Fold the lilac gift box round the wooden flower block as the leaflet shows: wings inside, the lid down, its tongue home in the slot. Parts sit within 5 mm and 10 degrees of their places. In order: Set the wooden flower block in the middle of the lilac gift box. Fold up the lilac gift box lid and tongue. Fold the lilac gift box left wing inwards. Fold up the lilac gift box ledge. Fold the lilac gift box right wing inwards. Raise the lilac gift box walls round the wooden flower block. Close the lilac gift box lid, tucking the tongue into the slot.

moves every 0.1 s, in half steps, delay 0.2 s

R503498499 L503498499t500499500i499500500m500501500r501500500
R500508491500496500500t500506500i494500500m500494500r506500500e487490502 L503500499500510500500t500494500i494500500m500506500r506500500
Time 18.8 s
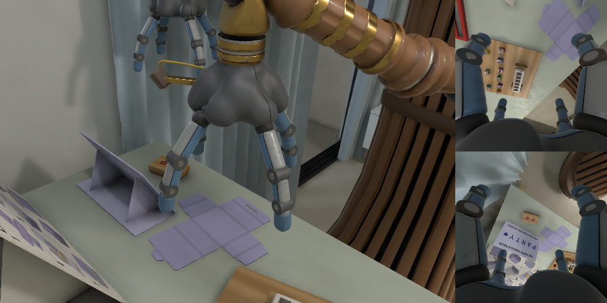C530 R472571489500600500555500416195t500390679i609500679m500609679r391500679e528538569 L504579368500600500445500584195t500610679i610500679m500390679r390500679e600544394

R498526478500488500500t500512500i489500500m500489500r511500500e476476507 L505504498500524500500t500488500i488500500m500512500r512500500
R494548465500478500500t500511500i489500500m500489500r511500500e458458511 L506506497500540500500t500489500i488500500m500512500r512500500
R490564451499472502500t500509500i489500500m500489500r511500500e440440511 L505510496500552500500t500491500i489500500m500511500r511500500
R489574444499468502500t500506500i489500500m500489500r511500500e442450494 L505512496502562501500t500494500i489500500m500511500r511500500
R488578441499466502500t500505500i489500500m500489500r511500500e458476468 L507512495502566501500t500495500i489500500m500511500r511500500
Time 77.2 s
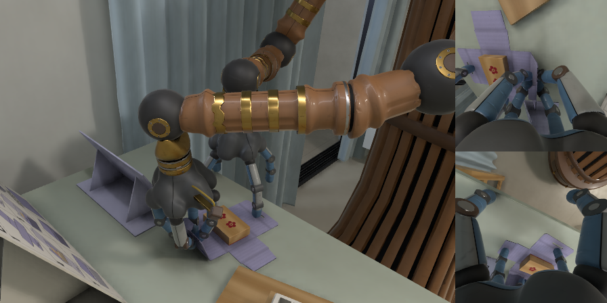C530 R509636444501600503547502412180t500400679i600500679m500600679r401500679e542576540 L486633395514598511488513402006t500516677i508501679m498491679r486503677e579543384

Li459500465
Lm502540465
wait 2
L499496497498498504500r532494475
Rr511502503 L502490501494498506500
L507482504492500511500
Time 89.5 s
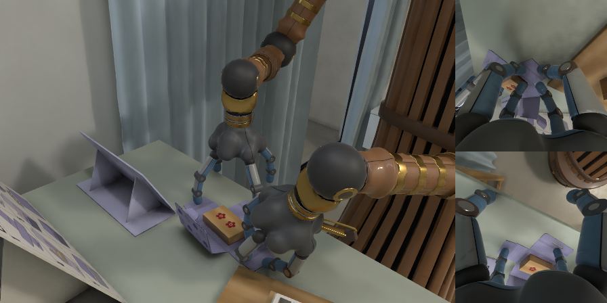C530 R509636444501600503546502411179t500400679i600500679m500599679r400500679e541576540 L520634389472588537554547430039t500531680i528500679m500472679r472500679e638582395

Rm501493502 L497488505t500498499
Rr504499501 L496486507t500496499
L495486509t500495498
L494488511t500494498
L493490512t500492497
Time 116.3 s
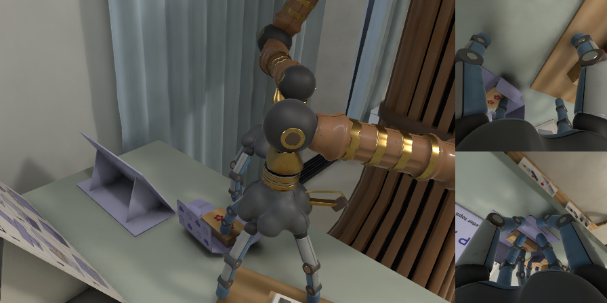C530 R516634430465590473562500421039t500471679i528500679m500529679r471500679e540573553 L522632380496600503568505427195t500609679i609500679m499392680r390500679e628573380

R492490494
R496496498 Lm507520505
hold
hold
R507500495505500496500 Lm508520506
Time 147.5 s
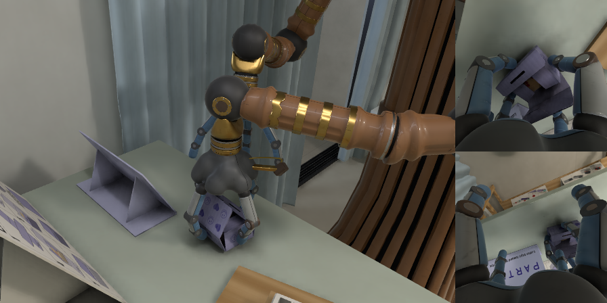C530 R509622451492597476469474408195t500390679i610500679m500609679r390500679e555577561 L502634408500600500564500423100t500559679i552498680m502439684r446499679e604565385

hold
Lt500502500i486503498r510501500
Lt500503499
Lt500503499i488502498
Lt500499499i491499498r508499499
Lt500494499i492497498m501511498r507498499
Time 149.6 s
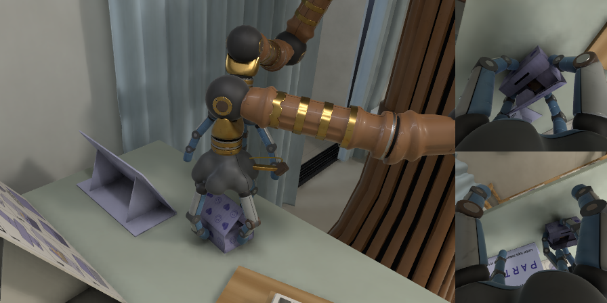C530 R505622446492597476469475408195t500390679i610500679m500609679r390500679e553579555 L502634408500600500564500423099t500559679i547499680m501441684r451499681e604565385

R504512502m499501500
R505512503
R507512504
R507510504503500499500m500499500
R507506504
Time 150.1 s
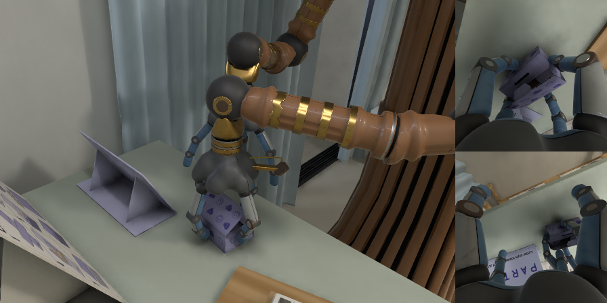C530 R505625445492597475468474409195t500390679i610500679m500610679r390500679e555579555 L502634409500600500564500423099t500559679i546499680m501440684r452499681e604565385

R506502501503500499500
R506500501503500499500
hold
hold
hold
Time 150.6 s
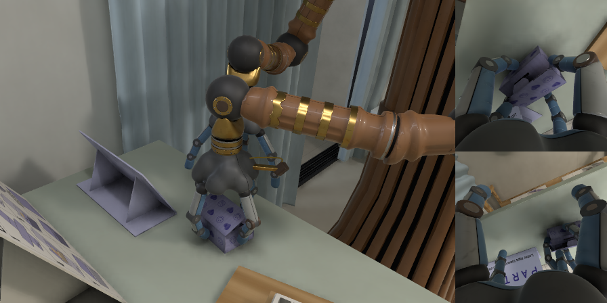C530 R506627446492597477468476408195t500390679i610500679m500610679r390500679e555579555 L502634409500600500564500423099t500559679i547499680m501440684r452499680e604565385

hold
Lt500501500r498501498
Rm501499500 Lr494502498
Lr493503498
Lt500497499r495502498
Lt500494498i492497498m503510498r501500500
Lt500491498r504498501
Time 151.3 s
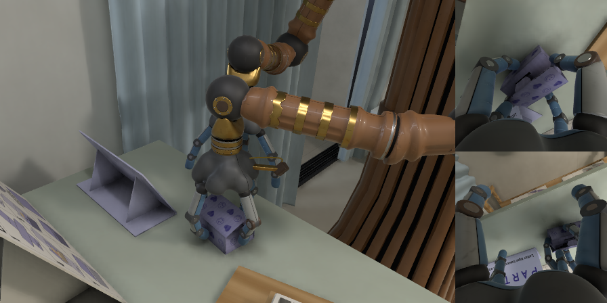C530 R507627446493597477468476408195t500390679i610500679m500610679r390500679e555579555 L502634409500600500564500423100t500563679i546501680m500443684r447501679e604565385

hold
Rm500500501
Lt500497500r507499499
Lt500496501r510499499
Rm499500500 Lt500494501r513499498
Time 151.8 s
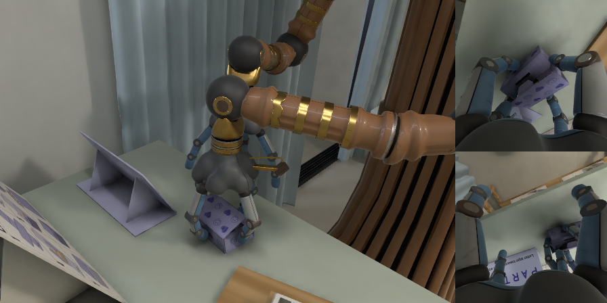C530 R507627446493597477468476408195t500390679i610500679m500610679r390500679e555579555 L502634408500600500564500423100t500561679i545499680m500442684r447500679e604565385

Lt500492500r515498497
Lt500491499r514498496
Lt500490497m501511498r511499496
hold
hold
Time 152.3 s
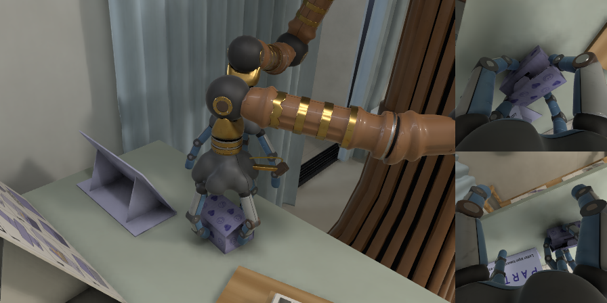C530 R507627446493597477468476408195t500390679i610500679m500610679r390500679e555579555 L502634409500600500564500423099t500560680i547499681m502441684r453499679e604565385

R499498497
R497500496
R497500496
R497498496502500501500
R499498497
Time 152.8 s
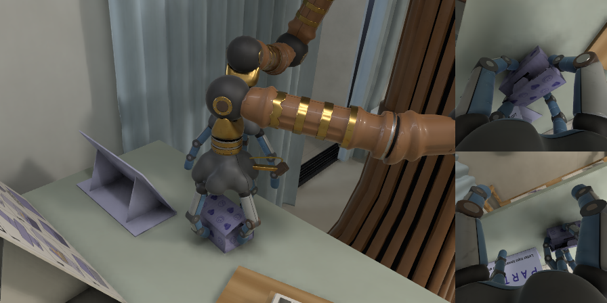C530 R506627445493597478468476408195t500390679i610500679m499610679r390500679e554579554 L502634409500600500564500423099t500559679i547499681m502441684r453498679e604565385

hold
hold
Rm501500500
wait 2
Lt500501500r489500500
Lt500502500
Lr490500499
Rm500499500 Lt500498499m503511498r494500500
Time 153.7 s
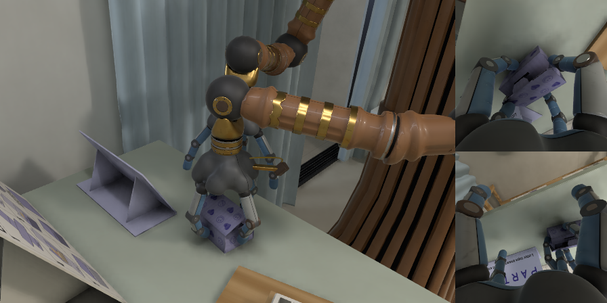C530 R505627445492597478468477408195t500390679i610500679m500610679r390500679e554579553 L502634409500600500564500423100t500560679i546499681m501441684r452498679e604565385

Lt500495499i493497498r501500500
Lt500492499
hold
hold
Lt500497500r501500500
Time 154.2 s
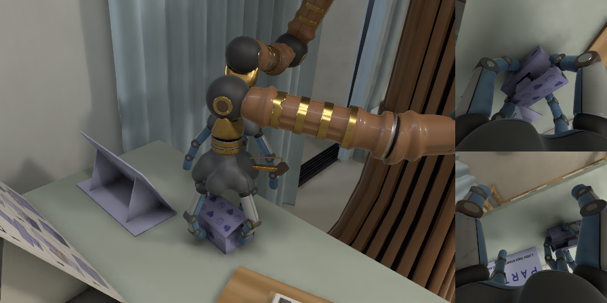C530 R505627445492597478468477408195t500390679i610500679m500610679r390500679e554579553 L502634409500600500564500423099t500562679i545499680m500443683r444498678e604565385

Lt500495500
Rm500499500 Lt500494499
Lt500491499
Lt500490498
R502500501 Lt500489497
R500500500503500499500
R501500498
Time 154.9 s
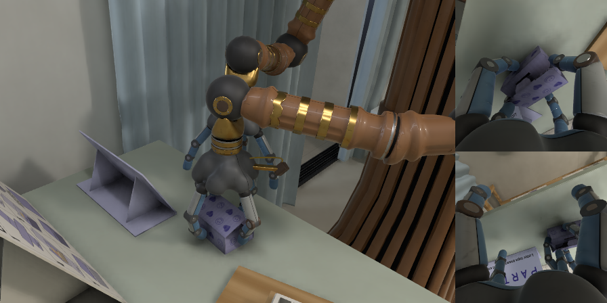C530 R505627445492597478468477408195t500390679i610500679m500609679r390500679e554579553 L502634409500600500564500423099t500560679i545498680m500442683r445498678e604565385

hold
R503500499
hold
hold
R504500502503500499500
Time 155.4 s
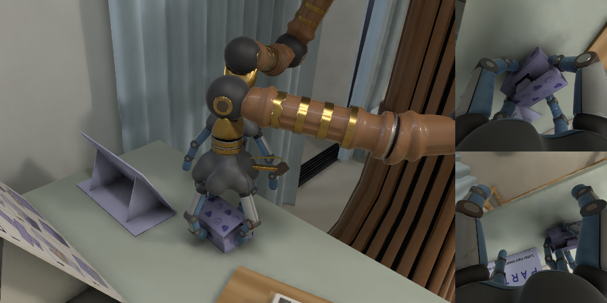C530 R505628445493598479468478408195t500390679i610500679m500609679r390500679e553579552 L502634408500600500564500423099t500559678i545497680m500441684r445498678e604565385

Rm500501500
R504502500503500499500
R504502502503500499500
R504500502503500499500m501499501
R504500502503500499500
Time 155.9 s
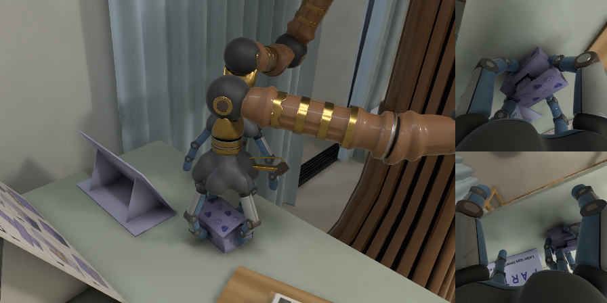C530 R505628445494598481468480408195t500390679i610500679m500611678r390500679e553579551 L502634409500600500564500423099t500559678i545497680m500441684r445498678e604565385

R504502500
R504502500503498499500m501497501
hold
Rm501497501
hold
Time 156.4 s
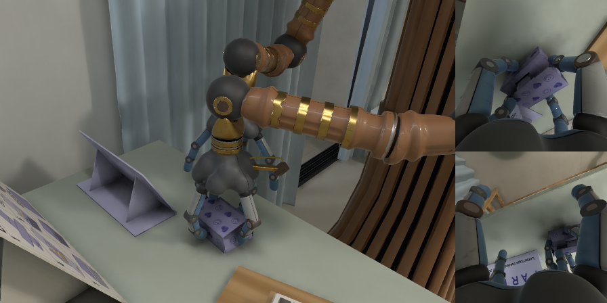C530 R506628445494598483468482407195t500390679i610500679m499611679r390500679e552579551 L502634409500600500564500423099t500559678i545497680m500441684r445498678e604565385

Rm501497501
Lt500501501r506502501
Lt500502501
Rm502497501 Lt500502501
Rm501496501 Lt500499501r506501499
Lt500496500i492497498m502510498r508501498
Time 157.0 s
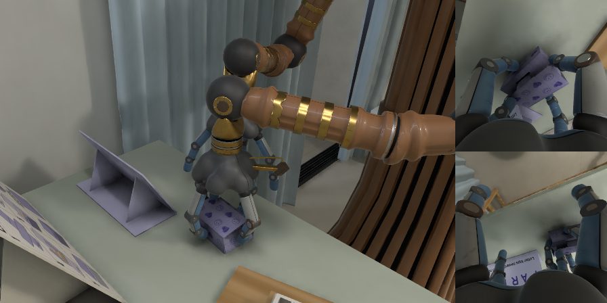C530 R506628445494598483468482407195t500390679i610500679m500611679r390500679e552579551 L502634409500600500564500423100t500561679i545498680m500442683r447499679e604565385

Rm499497501 Lt500493499r510501498
hold
hold
Rm498499500 Lt500497498r500499499
Lt500496498r499499499
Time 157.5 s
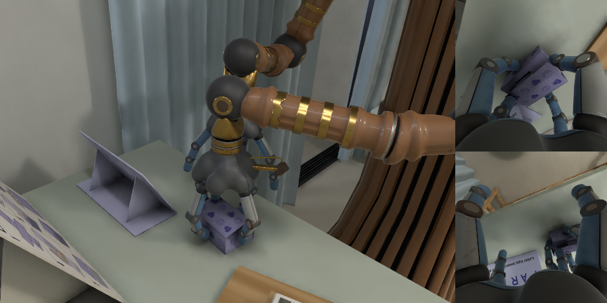C530 R506628445494598482468482407195t500390679i610500679m502609679r390500679e552579551 L502634409500600500564500423099t500561680i545498680m500442683r450500679e604565385

Rm498499500 Lt500495497r499499499
Lt500493498
Rm498499501 Lt500492498r502500499
Lt500491500r503500500
Rm499499501
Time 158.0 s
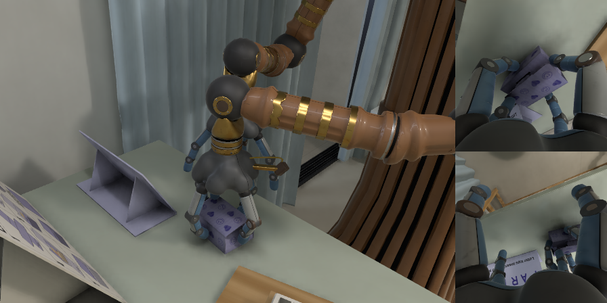C530 R506628445495598483468482407195t500390679i610500679m500609679r390500679e552579551 L502634409500600500564500423099t500561678i545498680m500442683r449499679e604565385

hold
hold
R504500502
hold
hold
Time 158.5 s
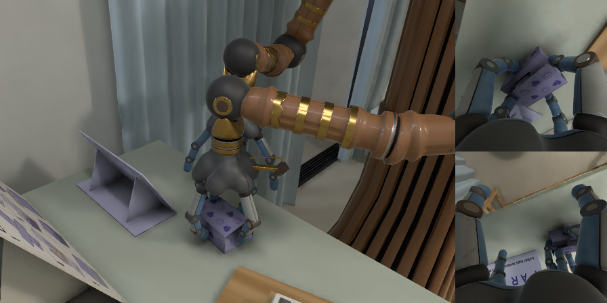C530 R506628445494598483468482407195t500390679i610500679m499610679r390500679e552579551 L502634408500600500564500423099t500560679i545497680m500441683r449499679e604565385

Lt500500499r508501500
Lr510502500
Lr509502501
Rm500498500 Lt500498500r511502500
Lt500496500r513501498
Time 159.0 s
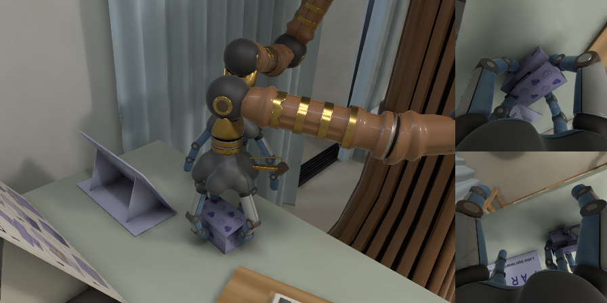C530 R506629445494598483468482407195t500390679i610500679m500610679r390500679e552579551 L502634409500600500564500423100t500561679i545497680m500442683r450500680e604565385

Lt500494500r517501495
Lt500492500i491497497m501509498r517500495
Rm501500501
Lt500499500r508500497
Lt500499499r510500496
